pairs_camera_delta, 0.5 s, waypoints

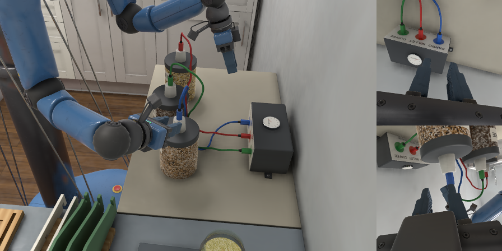R -45 -1 952, 49 -14 86, -82 -40 41, 30. L 134 -181 1147, 29 81 51, 10 -56 82, 30. Base. Camera 1728, 3 -74 -67

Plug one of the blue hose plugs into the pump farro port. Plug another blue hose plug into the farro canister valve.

done
